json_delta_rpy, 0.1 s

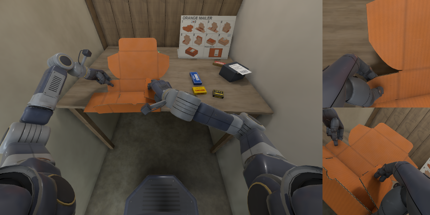R 476 35 88, 39 25 -89, 83 32 46, 81, tips 15 -1 124, 24 95 125, 7 94 125, -10 41 66, -22 40 59. L 632 298 39, -9 -61 -79, -96 -15 23, 0, tips 15 -41 123, 18 -54 125, 7 -52 124, -10 -40 62, -21 -39 56. Base. Head 0 50. Camera 110 1 444, 64 0 -77, 0 -100 0

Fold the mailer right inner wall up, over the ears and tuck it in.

{"right": {"grip": 0.81, "thumb": {"thumb_x": 0.2, "thumb_y": 1.3, "thumb_z": 0.0}, "index": {"index_x": -0.1, "index_y": -1.4, "index_z": 0.3}, "middle": {"middle_x": 0.0, "middle_y": -1.6, "middle_z": 0.0}}, "left": {"position": {"x": -0.4, "y": 0.1, "z": 0.2}, "rotation": {"roll": -0.1, "pitch": -0.2, "yaw": -0.1}, "little": {"little_x": 0.0, "little_y": -0.6, "little_z": -1.7}}}
